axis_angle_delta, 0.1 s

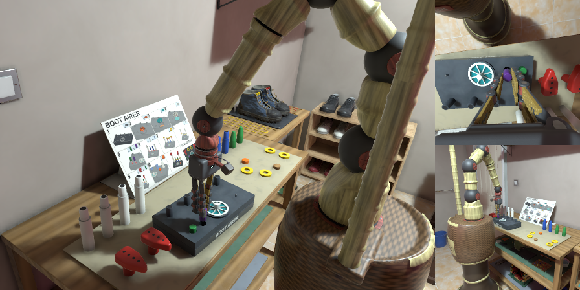R 394 183 126, -1 2 -100, 3 100 2, 20. Camera -85 816 741, 51 -73 -45, -80 -60 6

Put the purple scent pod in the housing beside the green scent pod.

position: 0.0 0.0 -0.4; rotation: 0.88 -0.47 0.01 0.2; gripper: 0.9
